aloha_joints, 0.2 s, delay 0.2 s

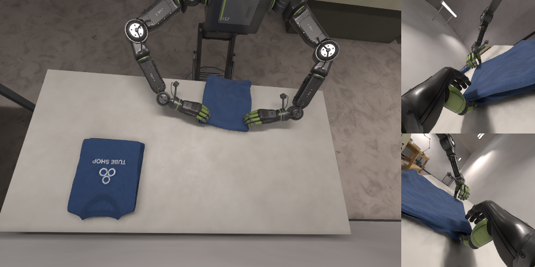R joints 78 49 -111 78 10 43 59, 517 -137 843, 16 60 -79, 21 76 62, 40, tips 15 19 124, 21 75 125, 4 74 125, -13 75 122, -28 77 109. L joints 84 37 -123 65 18 57 57, 534 108 846, 6 -61 -79, -7 78 -62, 40, tips 15 -19 124, 21 -75 125, 4 -74 125, -12 -75 122, -28 -77 109. Torso joints 385. Base. Camera 910 -241 1740, -31 10 -95, 1 100 10
[1.463, 0.643, -2.152, 1.128, 0.310, 0.988, 0.993, 0.42, 0.015, -0.019, 0.124, 0.021, -0.075, 0.125, 0.004, -0.074, 0.125, -0.012, -0.075, 0.122, -0.028, -0.077, 0.109, 1.354, 0.863, -1.945, 1.369, 0.181, 0.753, 1.029, 0.42, 0.015, 0.019, 0.124, 0.021, 0.075, 0.125, 0.004, 0.074, 0.125, -0.013, 0.075, 0.122, -0.028, 0.077, 0.109, 0.385, 0.000, 0.000, 0.000]

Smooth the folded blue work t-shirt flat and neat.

[1.458, 0.619, -2.139, 1.142, 0.314, 0.948, 0.995, 0.42, 0.015, -0.019, 0.124, 0.021, -0.075, 0.125, 0.004, -0.074, 0.125, -0.012, -0.075, 0.122, -0.028, -0.077, 0.109, 1.347, 0.835, -1.933, 1.383, 0.186, 0.710, 1.029, 0.42, 0.015, 0.019, 0.124, 0.021, 0.075, 0.125, 0.004, 0.075, 0.125, -0.013, 0.075, 0.122, -0.028, 0.077, 0.109, 0.385, 0.000, 0.000, 0.000]
